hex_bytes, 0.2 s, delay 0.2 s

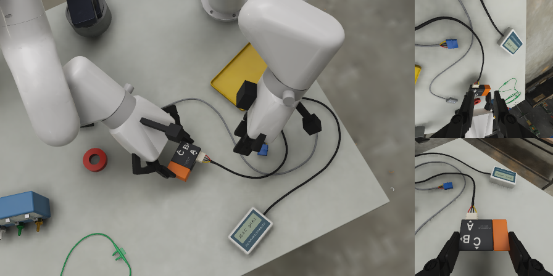R -141 947 261, 58 73 -36, -42 -11 -90, 74. L 4 860 269, -42 84 -33, -4 -39 -92, 33. Camera 1018, -8 95 30, 100 8 0

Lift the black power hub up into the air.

8448507A980B8216674557477C98C37EB7F980DA0E
